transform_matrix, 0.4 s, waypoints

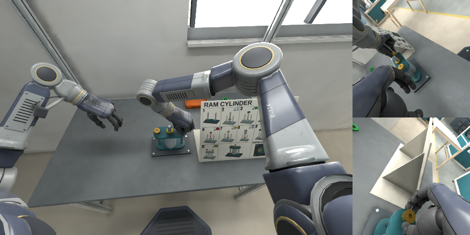R 457 -62 152, 0 0 -100, -16 -99 0, 21, tips 15 29 124, 24 65 125, 6 65 125, -10 40 63, -21 39 58. L 448 229 215, 0 0 -100, 17 99 0, 40, tips 15 -20 124, 23 -74 126, 6 -74 125, -10 -40 66, -21 -39 60. Base. Head -5 50. Camera 111 -6 647, 64 -6 -77, -9 -100 0
right matrix: 0.986 -0.164 -0.001 0.457 -0.164 -0.986 0.000 -0.062 -0.001 0.001 -1.000 0.152; gripper: 0.021; thumb: 0.015 0.029 0.124; index: 0.024 0.065 0.125; middle: 0.006 0.065 0.125; ring: -0.010 0.040 0.063; little: -0.021 0.039 0.058
left matrix: -0.986 0.167 0.000 0.448 0.167 0.986 0.001 0.229 0.000 0.001 -1.000 0.215; gripper: 0.040; thumb: 0.015 -0.020 0.124; index: 0.023 -0.074 0.126; middle: 0.006 -0.074 0.125; ring: -0.010 -0.040 0.066; little: -0.021 -0.039 0.060
base: 0.000 0.000 0.000
head: -0.086 0.872

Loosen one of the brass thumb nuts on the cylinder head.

right matrix: 0.761 0.649 -0.002 0.457 0.649 -0.761 -0.002 -0.062 -0.003 0.000 -1.000 0.152; gripper: 0.006; thumb: 0.016 0.044 0.120; index: 0.023 0.057 0.123; middle: 0.006 0.057 0.122; ring: -0.010 0.040 0.059; little: -0.020 0.040 0.055
left matrix: -0.987 0.162 0.005 0.448 0.162 0.987 0.000 0.229 -0.005 0.001 -1.000 0.215; middle: 0.006 -0.074 0.126; ring: -0.010 -0.040 0.067; little: -0.021 -0.039 0.058
base: 0.000 0.000 0.001
